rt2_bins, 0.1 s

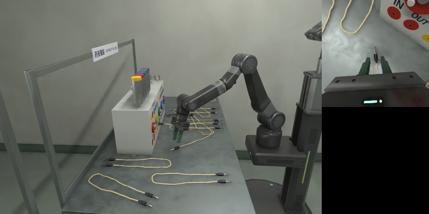R 627 238 64, 21 17 -96, 63 -78 0, 30. Base. Camera 523 1344 686, 15 -92 -36, -99 -15 -5

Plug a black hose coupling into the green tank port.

0 126 127 122 140 114 128 185 128 128 128
